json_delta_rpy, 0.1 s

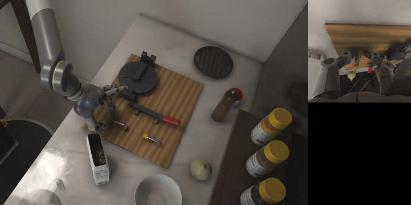R 517 216 38, 47 23 -86, -13 97 18, 22, tips 0 -23 175, 30 125 157, 0 23 178, -30 125 157. Camera 787 -196 962, -14 51 -85, 88 45 12

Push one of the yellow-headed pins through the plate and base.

{"arm": {"position": {"x": 0.5, "y": 0.5, "z": -0.4}, "grip": 0.11, "thumb": {"thumb_x": 0.0, "thumb_y": 2.3, "thumb_z": -0.2}, "middle": {"middle_x": 0.0, "middle_y": -2.5, "middle_z": 0.0}}}
